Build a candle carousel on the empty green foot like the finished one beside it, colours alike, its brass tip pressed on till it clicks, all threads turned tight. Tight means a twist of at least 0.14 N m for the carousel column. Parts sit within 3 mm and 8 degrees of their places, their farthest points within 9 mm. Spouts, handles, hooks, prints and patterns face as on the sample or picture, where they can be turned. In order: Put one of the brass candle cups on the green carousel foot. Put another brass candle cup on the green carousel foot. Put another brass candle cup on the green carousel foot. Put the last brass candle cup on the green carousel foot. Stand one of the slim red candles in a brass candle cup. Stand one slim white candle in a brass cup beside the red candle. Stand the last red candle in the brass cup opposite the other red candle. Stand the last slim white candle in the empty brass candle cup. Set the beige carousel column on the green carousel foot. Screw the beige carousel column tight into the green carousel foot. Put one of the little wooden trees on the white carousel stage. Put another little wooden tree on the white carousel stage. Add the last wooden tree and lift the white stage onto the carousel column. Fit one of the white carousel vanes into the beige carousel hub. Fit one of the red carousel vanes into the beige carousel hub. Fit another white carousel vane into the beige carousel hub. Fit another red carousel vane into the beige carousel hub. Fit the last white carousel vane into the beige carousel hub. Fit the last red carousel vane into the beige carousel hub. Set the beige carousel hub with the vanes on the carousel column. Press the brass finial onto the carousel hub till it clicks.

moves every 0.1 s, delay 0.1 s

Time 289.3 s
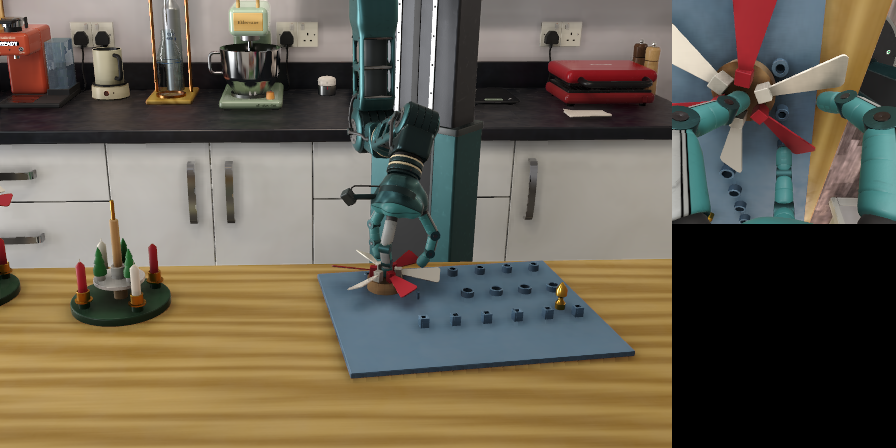C521 R528638577497600502538499593074t500454652i539522652m460523652e521598654

R500503501502498499500t500502501
R500503501
R501504501502501500500m502499500
R501504501502502500500
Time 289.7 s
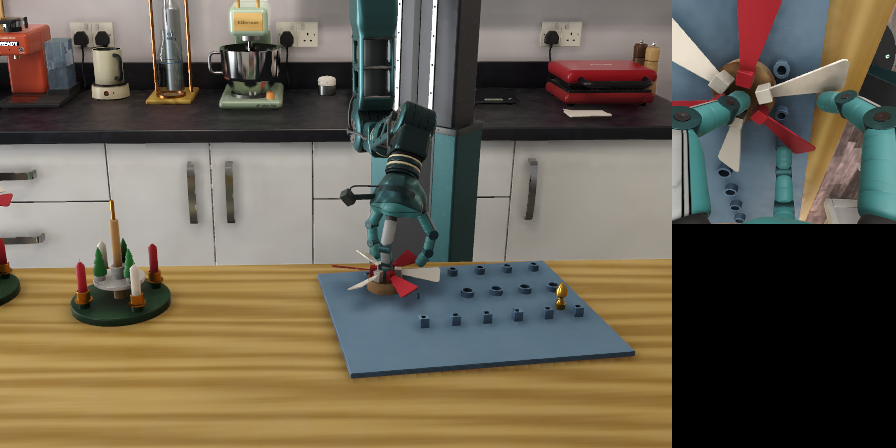C521 R527638577497600502535499594074t500454653i539522652m460523653e521598655

R502503501502503500500
R502503501502503499500t500502500m500500499
R502502501502504499500
R502501501502504499500
